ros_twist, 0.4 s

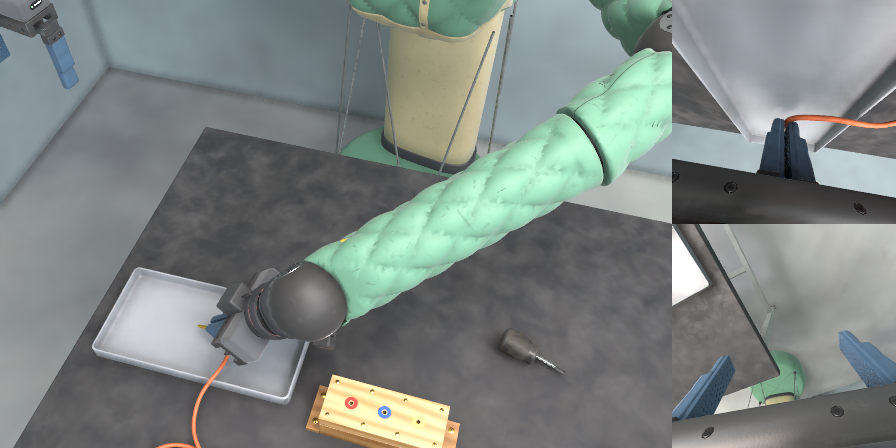R 827 -258 273, 0 0 -100, 0 -100 0, 110. L 951 76 44, 5 -67 -74, 100 7 0, 3. Camera 1267 424 824, -55 -29 -79, -46 89 -1

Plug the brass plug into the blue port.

right_twist: {linear: {x: 0.000, y: -0.001, z: 0.000}, angular: {x: 0.00, y: 0.00, z: 0.00}}
right_gripper: {position: 0.110}
left_twist: {linear: {x: 0.000, y: -0.001, z: 0.017}, angular: {x: 0.00, y: 0.00, z: 0.00}}
left_gripper: {position: 0.000}
